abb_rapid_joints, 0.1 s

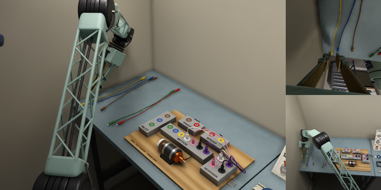R joints 47 51 74 27 86 34, 677 -472 85, 1 64 -77, -100 2 0, 24. Torso joints 28. Camera -551 133 897, 67 -51 -55, -62 -78 -4
MoveAbsJ [47.0,51.0,74.4,26.6,86.1,34.5], vmax, fine, tool0;
g_MoveTo 23.6;
Set_torso [27.7];

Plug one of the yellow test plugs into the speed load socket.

MoveAbsJ [47.0,52.0,74.6,28.6,87.2,34.2], vmax, fine, tool0;
